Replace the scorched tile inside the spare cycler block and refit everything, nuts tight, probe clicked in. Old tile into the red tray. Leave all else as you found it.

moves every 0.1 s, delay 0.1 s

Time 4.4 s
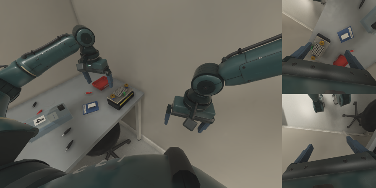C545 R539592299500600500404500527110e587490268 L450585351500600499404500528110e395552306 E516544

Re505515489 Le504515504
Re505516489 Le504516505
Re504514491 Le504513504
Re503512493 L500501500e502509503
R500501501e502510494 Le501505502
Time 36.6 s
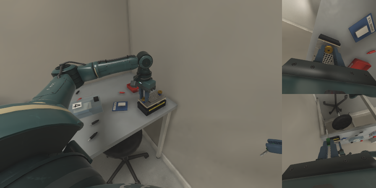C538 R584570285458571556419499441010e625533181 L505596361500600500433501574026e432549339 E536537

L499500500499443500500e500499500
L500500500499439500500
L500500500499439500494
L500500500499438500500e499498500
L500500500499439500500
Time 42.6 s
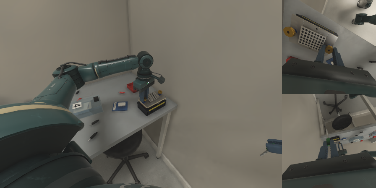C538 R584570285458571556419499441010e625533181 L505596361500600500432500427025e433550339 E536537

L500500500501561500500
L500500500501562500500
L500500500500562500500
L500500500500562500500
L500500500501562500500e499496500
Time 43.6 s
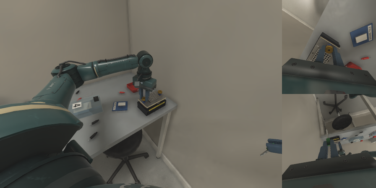C538 R584569285458571556419499441010e625533181 L505596361500600500412500547025e432549339 E536537

L500500500499438500500e500499500
L500500500499439500500
L500500500499438500500
L500500500499446500510
L500500500500488500506
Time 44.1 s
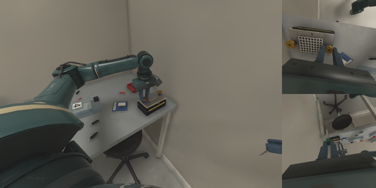C538 R584570285458571556419499441010e625533181 L505596361500600500419500442025e433550339 E536537

L500500500501533500500e499497500
L500500500501556500500
L500500500500562500500
L500501500500562500500
L500500500501561500500
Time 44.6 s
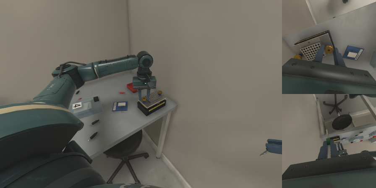C538 R584570285458571556419499441010e625533181 L505596361500600500400500506031e433550339 E536537

L500500500501562500500e499497500
L500500500501554500488
L500500500500512500500
L500500500499467500500
L500500500499443500500
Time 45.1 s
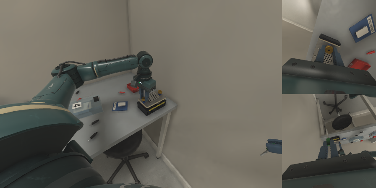C538 R584570285458571556419499441010e624533181 L505596361501600500424500565025e432549339 E536537

L500500500499438500500e500499500
L500500500499439500500
L500500500499439500500
L500500500499439500500
L500500500499446500510e499498500
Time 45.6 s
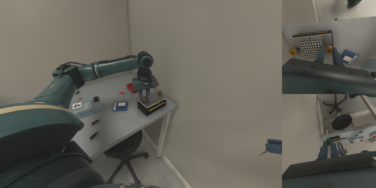C538 R584570285458571556419499441010e625533181 L505596361500600500408500461024e433550339 E536537

L500500500500488500507
L500500500501533500500
L500500500501557500500
L499500500500561500500
L500500500500562500500
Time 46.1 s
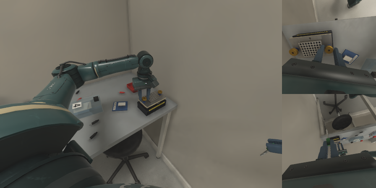C538 R584569285458571556419499441010e625533181 L505596361500600500401500483031e433549339 E536537

L500500500500561500500e500498500
L500500500501562500500
L500500500501553500488
L500500500500512500500
L500500500500467500500e502498501
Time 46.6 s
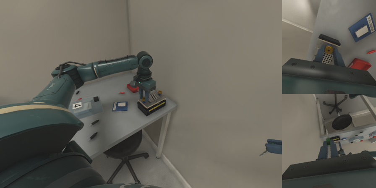C538 R584570285458571556419499441010e625533181 L505596361500600500433500574025e432550339 E536537

L500499500500443500500
L500499500499439500500
L500499500499439500494
L500500500499439500500
L500500500500439500500e500499500
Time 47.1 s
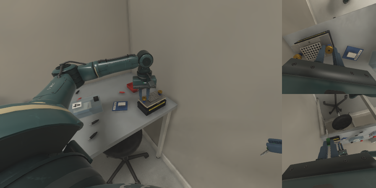C538 R584569285458571556419499441010e625533181 L505595361500600500402500482025e433549339 E536537

L500500500500446500510
L500500500500488499507
L500501500500533500500
L500500501500557500500
L500500500501561500500e499496500
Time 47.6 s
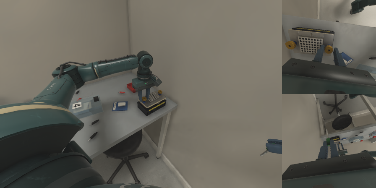C538 R584570285458571556419499441010e625533181 L505596361500600500407500462032e433550339 E536537

L500500500501561500500
L500500500501561500500
L500500500500561500500
L500500500500554500488
L500500500500513500500
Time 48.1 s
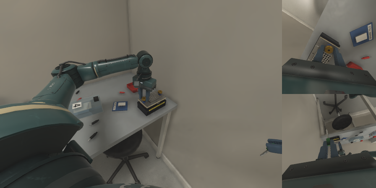C538 R584570285458571556419499441010e625533181 L505596361501600500425501566030e432549339 E536537

L500500500500467501500e499496500
L500500500500443501500
L500500500499438500494
L500500500499439499500
L499499500499438500500
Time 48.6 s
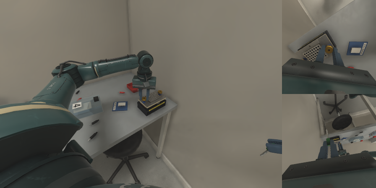C538 R584570285458571556419499441010e624533181 L505596361500600500400500504025e433549339 E536537

L500499500500438500500
L500500500500447500510e500499500
L500500500500488500506
L500500500500533500500
L500501500500556500500
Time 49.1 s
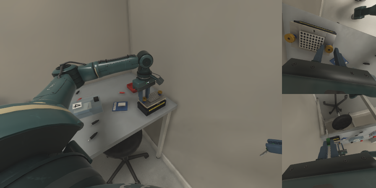C538 R584570285458571556419499441010e625533181 L505596361500600500418500443031e433550339 E536537

L500501500501561500500
L500500500501562500500e499497500
L500500500501562500500
L500500500500562500500
L500500500500553500488
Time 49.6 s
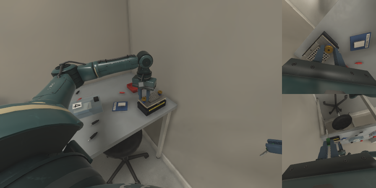C538 R584570285458571556419499441010e625533181 L505596361500600500413500549031e432549339 E536537

L500500500500511500500
L500500500500466500500e499497500
L500499500500443500500
L500498500499439500500
L500499500499438500500
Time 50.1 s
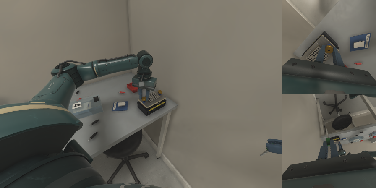C538 R584570285458571556419499441010e625533181 L505596361500600500403500526025e432549339 E536537

L500500500499439500500
L500500500499438500500e500499500
L500499500500443500500
L500499500500463500500
L500500500500486500500
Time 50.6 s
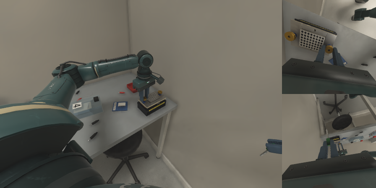C538 R584570285458571556419499441010e625533181 L505595361500600500430500429025e433549339 E536537

hold
L500500500
hold
L500499500
L500497500
L500495500
L500495500
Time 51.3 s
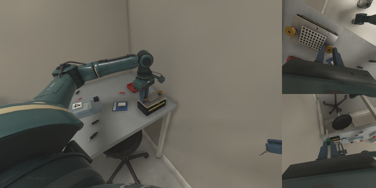C538 R584570285458571556419499441010e625533181 L505595361500600500434500425025e433549339 E536537

hold
hold
hold
L498495503500501500500
L495491507500503500500
L491493512500508500500
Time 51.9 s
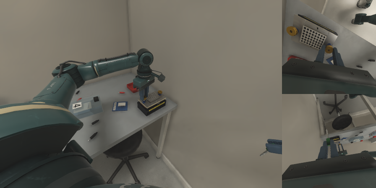C538 R584570285458571556419499441010e625533181 L504593361500600500434500425025e433549339 E536537

L489497516500514500500
L486499520500517500500
L485499523501518500500
L484500524501519500500
L483501524500519500500
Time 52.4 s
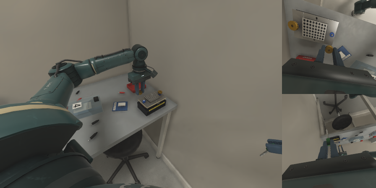C538 R584570285458571556419499441010e625533181 L498591370500600500418500443025e431548338 E536537

L484503522500519500500
L486505521501519500500
L488508519501519500500
L489512516500517500500
L489522516500513500500
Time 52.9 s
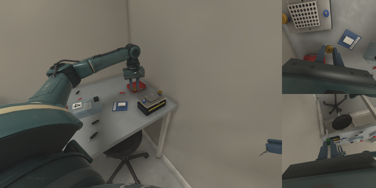C538 R584570285458571556419499441010e625533181 L490593382500600500403500475025e430548338 E536537

L490533515500507500500e499506499
L493538510
L497536505
L500528501501500500500
L500520501
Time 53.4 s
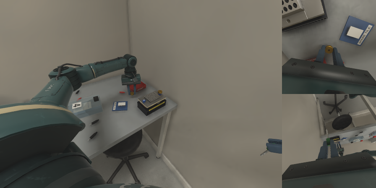C538 R584569285458571556419499441010e625533181 L486609388500600499401500487025e430552337 E536537

L500512501
L500510500
hold
hold
hold
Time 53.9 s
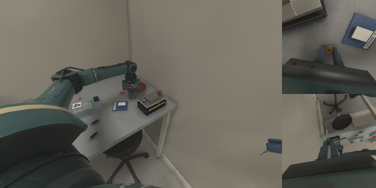C538 R584569285458571556419499441010e625533181 L486616388500600501401500487025e430554337 E536537

L500502500499500500510
L500501500
L500499500
hold
L500499500
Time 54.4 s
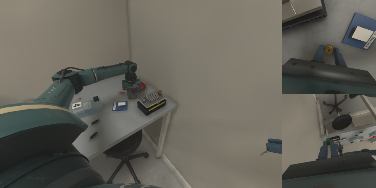C538 R584569285458571556419499441010e625533181 L486616388500600500401500487035e430554337 E536537

hold
hold
L500490500
L500479500
L502464499
L505456498500501500500
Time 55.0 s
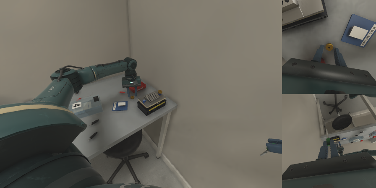C538 R584569285458571556419499441010e625533181 L486610388500600500401500487035e430553337 E536537

L514454497500507500500
L525460494500515500500e516484506
L535472492500526500500
L542482490500534500500
L548491489500538501500
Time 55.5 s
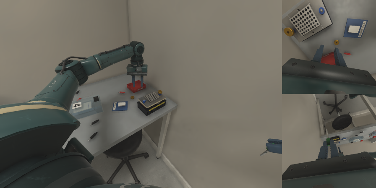C538 R584569285458571556419499441010e625533181 L498590385501600500401501516035e436546340 E536537

L552495488501539500500
L553498488501538500500
L548498489500535500500
L538498491500527500500
L525498494501518500500
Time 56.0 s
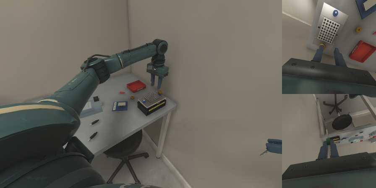C538 R584570285458571556419499441010e624533181 L524588379500600499433500574035e458545343 E536537

L511499498501509499500
L504500500
hold
hold
hold
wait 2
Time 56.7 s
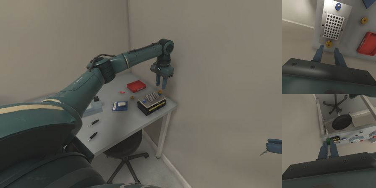C538 R584570285458571556419499441010e625533181 L529587378500600500442500581035e463544342 E536537

L500507500
L500514499e499502501
L500518500499500501500
L500517500
L500516500500500500500
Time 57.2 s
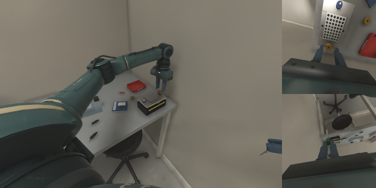C538 R584569285458571556419499441010e625533181 L529593378500600500441500581035e463545342 E536537

L500512500
L500506500
hold
hold
L500500500500500500480
hold
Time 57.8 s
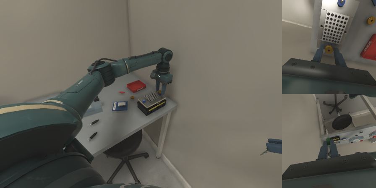C538 R584569285458571556419499441010e625533181 L529597378500600500441500581035e463548342 E536537

hold
hold
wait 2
L500504500
L500508500500499500500
L500509500500490500500
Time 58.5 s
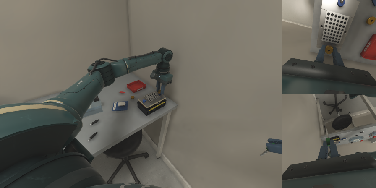C538 R584569285458571556419499441010e625533181 L529597378500600500441500581025e463548343 E536537

L500509500500480500500
L500509500499471500500
L500508500499468500500
L500504500499478500500
L500501500
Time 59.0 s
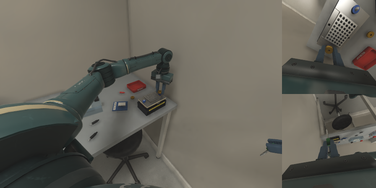C538 R584569285458571556419499441010e625533181 L529597379500600501416500554025e463549343 E536537

L500500500499498500500
hold
hold
L500500500499475500504
L500500500499450500500e500497500
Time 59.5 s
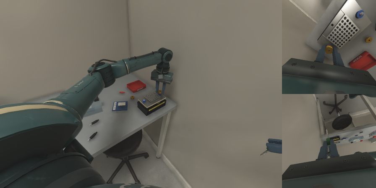C538 R584569285458571556419499441010e625533181 L529597378500600500412500548025e463549342 E536537

L500500500499440500500
L500500500499439500500
L500500500499438500500
L500500500499447500510
L500500500500488500506
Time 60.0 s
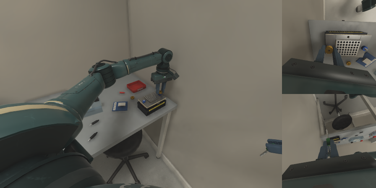C538 R584570285458571556419499441010e625533181 L529597378500600500413500450025e463550342 E536537

L500500500501533500500e498498500
L500500500501557500500
L500500500500561500500
L500500500500561500500e499496500
L500500500500561500500
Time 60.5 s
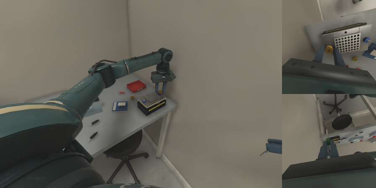C538 R584570285458571556419499441010e625533181 L529597378500600500400500495031e463550342 E536537

L500499500501562500500
L500500500501553500488
L500500500500512500500
L500500500499467500500e501500500
L500500500499443500500
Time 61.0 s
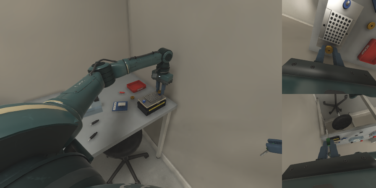C538 R584570285458571556419499441010e625533181 L529597378500600500429500571025e463549342 E536537

L500500500499439500500
L500500500499439500500e500500500
L500500500499439500500
L500500500499438500500
L500500500500447500510
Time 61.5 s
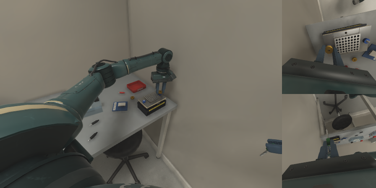C538 R584570285458571556419499441010e625533181 L529597378500600500404500471025e463549342 E536537

L500500500500489500507
L500500500500533500500e499497500
L500500500500557500500
L500500500501561500500
L500500500501561500500e498496500
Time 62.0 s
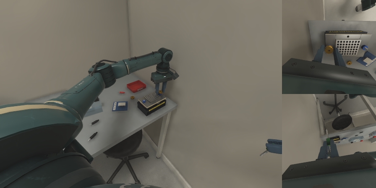C538 R584570285458571556419499441010e624533181 L529597378500600500404500473032e463549342 E536537

L500500500501562500500
L500500500500561500500
L500501500500553500488
L500500500500512500500
L500500500500467500500e499498500
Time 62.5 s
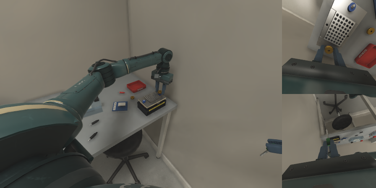C538 R584570285458571556419499441010e625533181 L529597378500600500430500572026e463549342 E536537

L500499500499443500500
L500499500499439500500
L500499500499439500494
L500500500500438500500
L500499500499438500500e500500500
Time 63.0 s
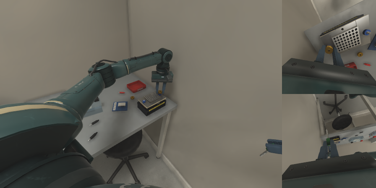C538 R584570285458571556419499441010e625533181 L529597378500600500400500493025e463550342 E536537

L500499500499447500510
L500500500500488500507
L500500500500533500500
L500501500500557500500
L500500500501562500500e498496500
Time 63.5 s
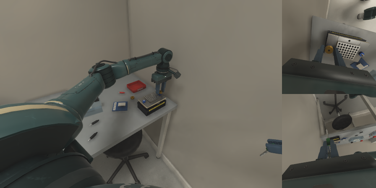C538 R584570285458571556419499441010e625533181 L529597378500600500412500452031e463550342 E536537

L500500500501562500500
L500499500501561500500
L500500500500562500500
L500500500500554500488
L500500500500511500500e499497500
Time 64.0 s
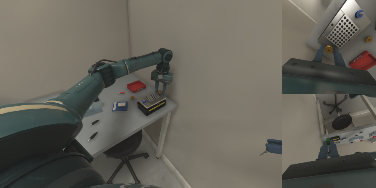C538 R584570285458571556419499441010e625533181 L529597378500600500419500558031e463549342 E536537

L500500500500467500500
L500500500500443500500
L500500500499438500500
L500500500499438500494e500500500
L500500500499438500500
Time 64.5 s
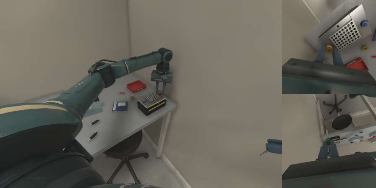C538 R584570285458571556419499441010e625533181 L529597378500600500401500516025e463549342 E536537

L500500500499439500500
L500500500499446500510
L500500500500488500506
L500500500500534500500e499495500
L500500500501557500500
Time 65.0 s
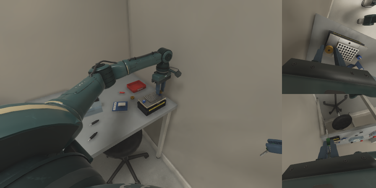C538 R584570285458571556419499441010e625533181 L529597378500600500423500437032e463550342 E536537

L500500500501561500500
L500501500501561500500
L500500500501562500500
L500500500501561500500
L500500500500554500488e500496500
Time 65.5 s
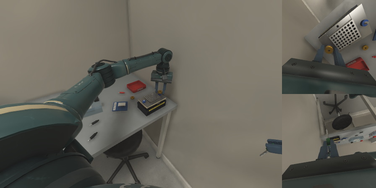C538 R584570285458571556419499441010e625533181 L529597378500600500408500538031e463549342 E536537

L500500500500511500500
L500499500500467500500
L500499500500444501500
L500499500499439501500e500500499
L500499500499438500500
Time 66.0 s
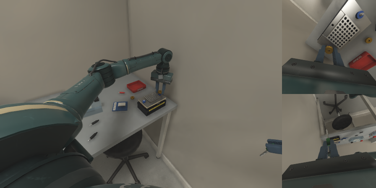C538 R584570285458571556419499441010e625533181 L529597378500600500407500537025e463549342 E536537

L500499500499438500500
L500499500499439500500
L500499500499443500500e500500500
L500499500500463500500
hold
